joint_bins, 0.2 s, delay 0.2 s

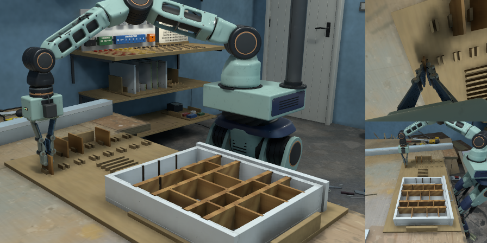R joints 40 68 39 63 -41 62 -89, 628 -226 837, 0 0 -100, -100 2 0, 5. Torso joints 370. Base. Camera 1201 867 1268, -69 -67 -26, -70 72 1

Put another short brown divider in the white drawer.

129 123 129 129 130 132 127 0 128 128 128 128
